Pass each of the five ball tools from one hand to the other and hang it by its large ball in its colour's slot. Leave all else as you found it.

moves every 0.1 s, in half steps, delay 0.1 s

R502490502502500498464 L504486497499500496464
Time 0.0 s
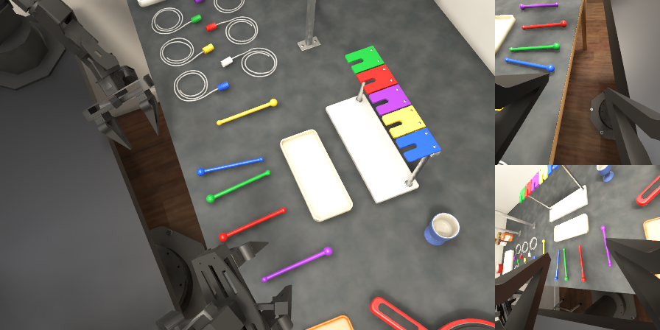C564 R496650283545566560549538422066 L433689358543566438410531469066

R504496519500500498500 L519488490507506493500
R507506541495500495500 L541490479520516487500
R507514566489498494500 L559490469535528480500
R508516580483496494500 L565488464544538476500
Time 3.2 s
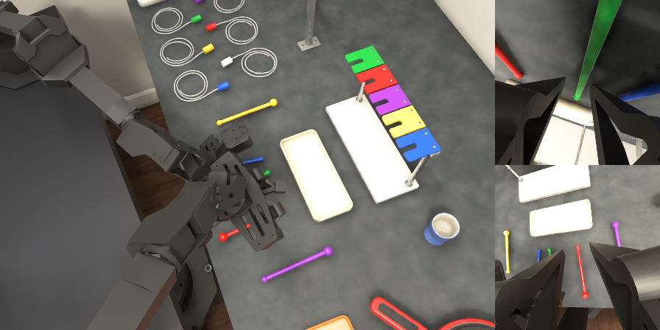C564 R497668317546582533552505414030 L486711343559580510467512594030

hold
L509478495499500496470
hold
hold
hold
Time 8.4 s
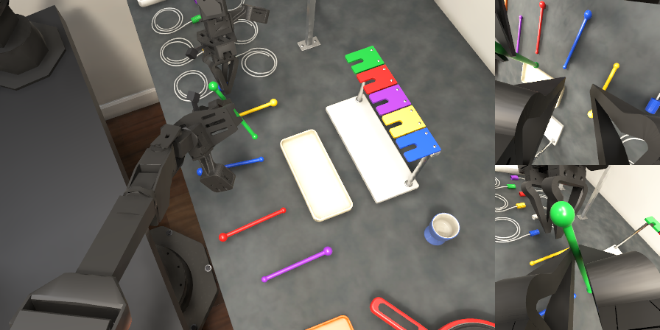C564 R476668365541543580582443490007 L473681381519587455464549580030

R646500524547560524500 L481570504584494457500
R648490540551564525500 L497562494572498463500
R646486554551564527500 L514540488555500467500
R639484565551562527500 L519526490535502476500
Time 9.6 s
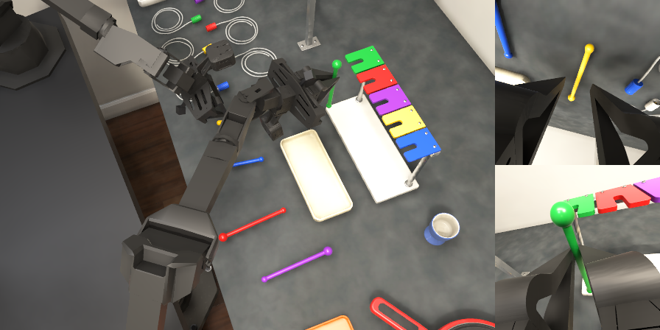C564 R525673383581527552555497417007 L471698382544589509466507594030

hold
hold
R507474509 L512514502501500494500
R513474510504498497500 L513540508503500494500
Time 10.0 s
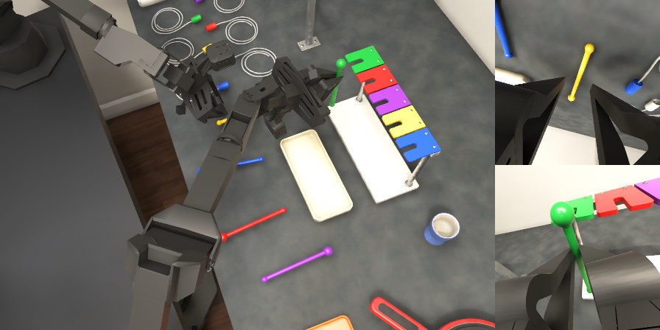C564 R526673383581527552555497417007 L471698382544589509466507594030

R518474513 L517554508503500494500
R523472511504496497500 L517550508503500494500
R525472511 L519532507
R525470509 L519518507499498494500
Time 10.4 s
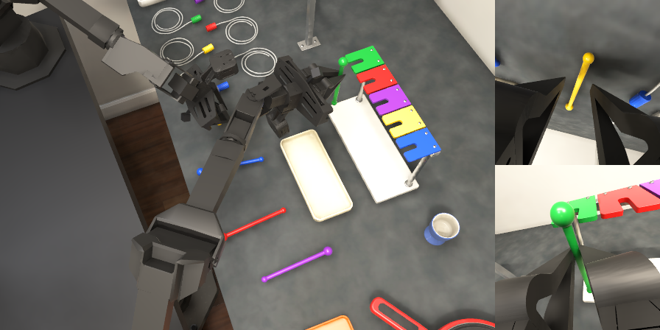C564 R528673385580527553556496417007 L472707382545588511466506594030

R525472509506498499500 L520506505499500494500
R523472511
R526472514506496499500 L516490500
R528472514
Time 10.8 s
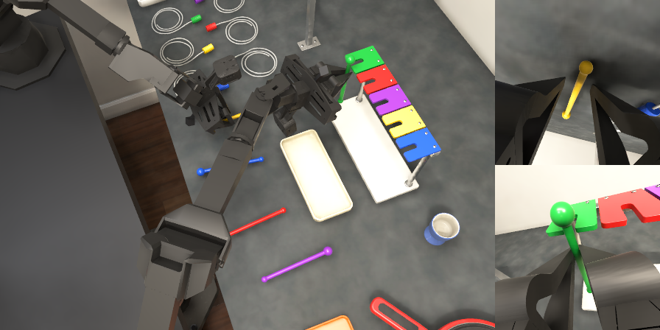C564 R531673386580527554557497418007 L473710383546588511465506594030

R528478514504496497500
R524482513
hold
R509478509506498499500
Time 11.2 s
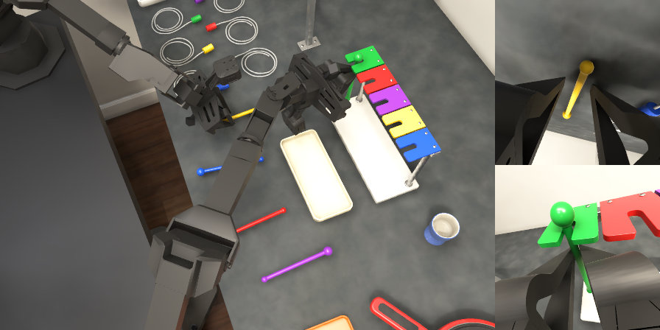C564 R535674387579527555558496419007 L473710383546588511466506594030

hold
hold
R499474504504498499512 L514488500499500496469
hold
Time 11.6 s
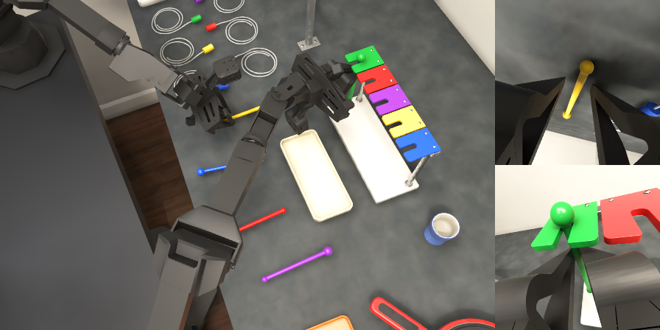C564 R536674387578527556559497419007 L474711383546588511466506594025

L513486496
hold
R496470501504500497512 L511480495
R477454493506498497500 L513444492495500493500
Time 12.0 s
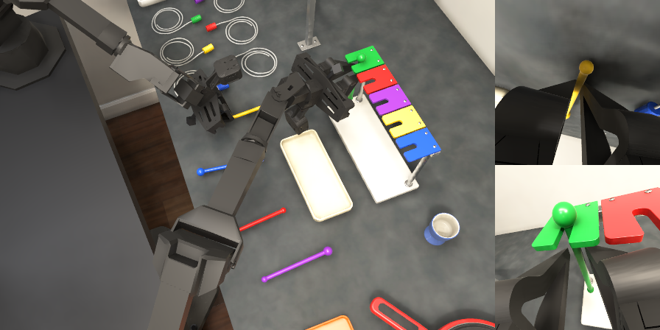C564 R536674388578527556559497419030 L474711384546588512465506594006

R450438481508498499500 L512404487493502491500
R421422469513498512500 L499372476494516485500
R398406460514500528500 L489354460495536475500
R378420445514502548500 L470372439498554469500
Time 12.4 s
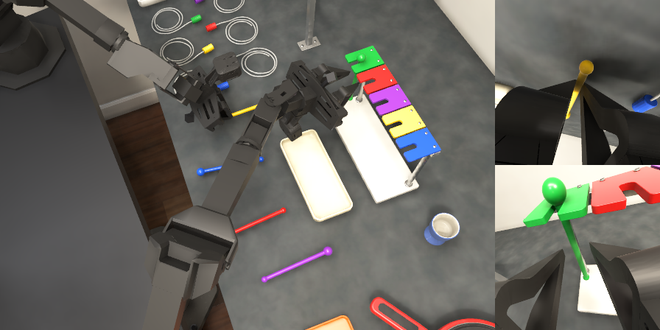C564 R529675384577531556559501419031 L473703383548587509469506595006

R368438430513506566500 L456400421499566466500
R363442419514508577500 L449420411499566466500
R362444415513510580500 L451428411498560469500
R364448415515510583500 L461434428497546475500
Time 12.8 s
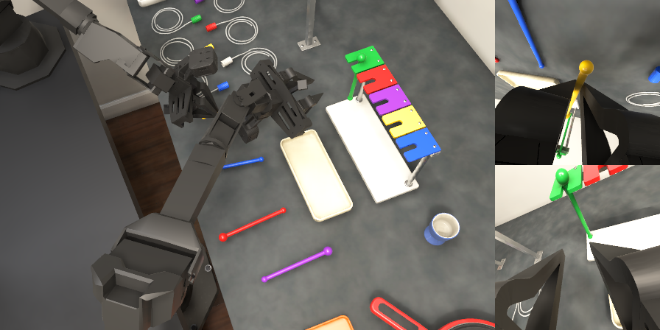C564 R509672374563554555552523418031 L466692372560580492504507600006

R367456420515510585500 L471440446496532481500
R368464428515510585500 L486448468
R376470435513510582500 L496456483495508489500
R388478449514510579500
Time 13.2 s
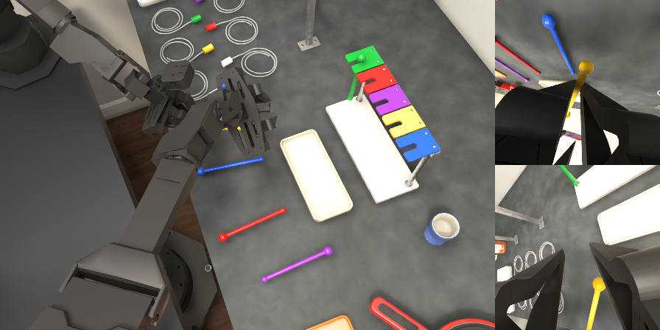C564 R488671361536576555532545417031 L461689364562576482521506598006

R406488463513508572500 L503462494
R436504481508508558500
R465514493506508543500
R486508502504506527500
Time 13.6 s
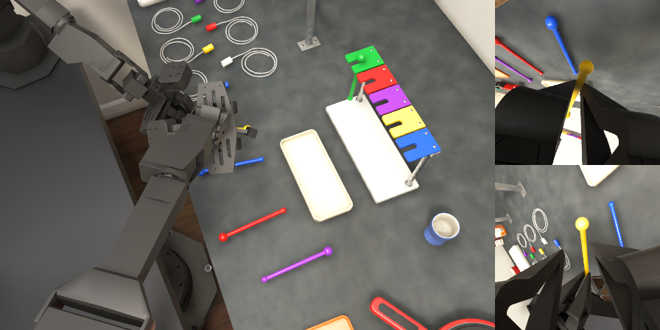C564 R474674355508583556510555417031 L461689364562576481522506597006

R494504503
hold
R500494502502502502500
hold
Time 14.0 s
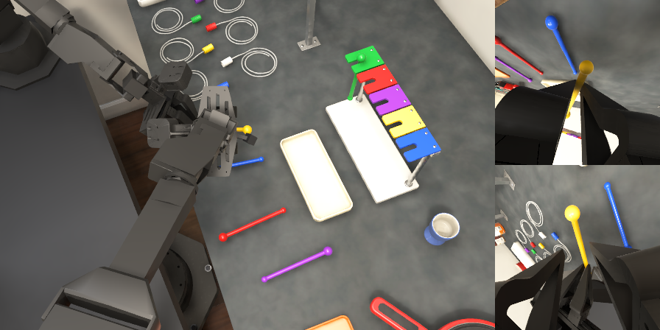C564 R473676355502583556503556417031 L461689364562576481522506597006

hold
R498504518504502501500
R494518531506502501500
R490526541508502501500
R490522543
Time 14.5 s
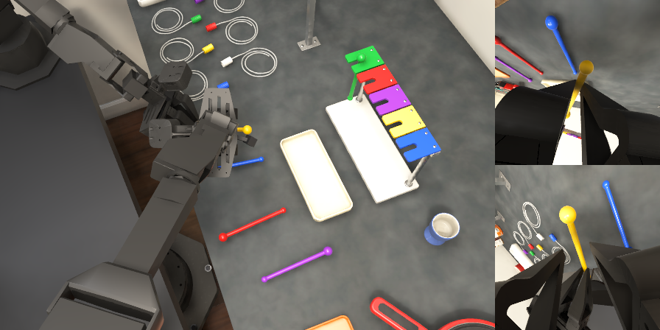C564 R472681358502583556502556417031 L461689364562576481522506597006

R494510533
R499496524506502501469
hold
hold
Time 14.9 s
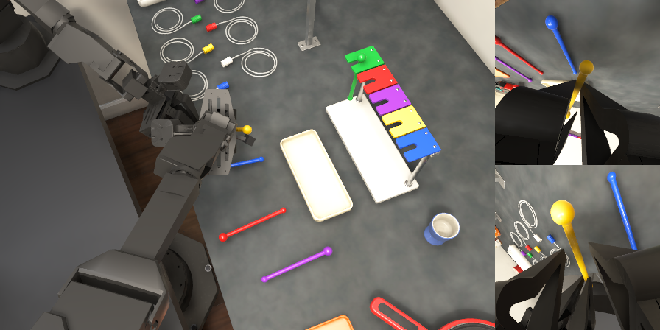C564 R471684360502583556502556417007 L461689364562576481522506597006

R500480512
hold
R501480510
hold
hold
L503462492495502493515
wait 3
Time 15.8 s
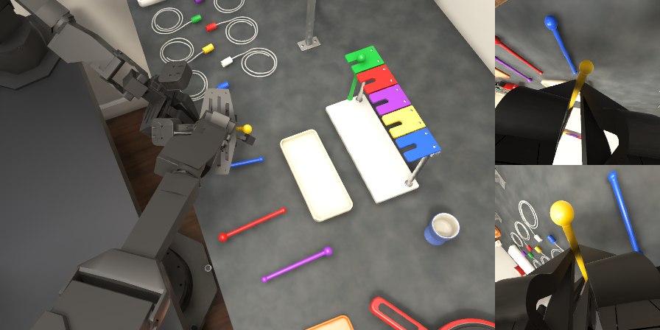C564 R471684361502582556502556417007 L461689364562576481522506597006

hold
hold
hold
hold
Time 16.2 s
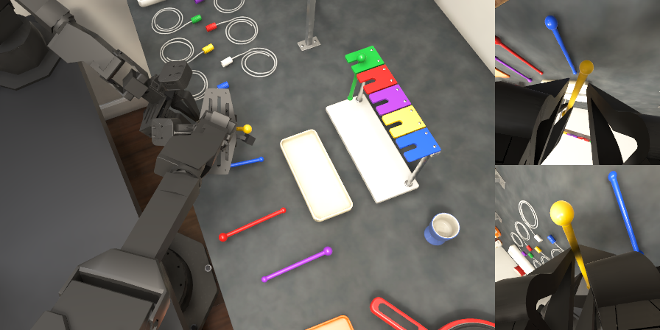C564 R471684361502582556502556417007 L461689364562576481522506597021

L496454501495498493509
L481440518494494497500
R516476498505500493500 L488448533496480503500
R545472478505500478500 L517478543498460514500
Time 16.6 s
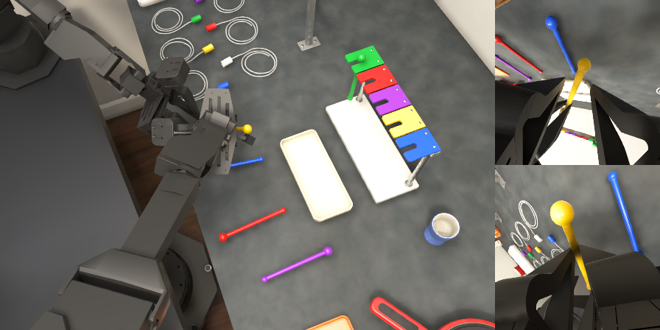C564 R471684360502583556502556417007 L459686366562577483519507598030

R585468453503500460500 L552510521497448520500
R622458430501500446500 L586526475497450520500
R648448419501498436500 L596534434498462516500
R658448416499496431500 L593530408498472512500
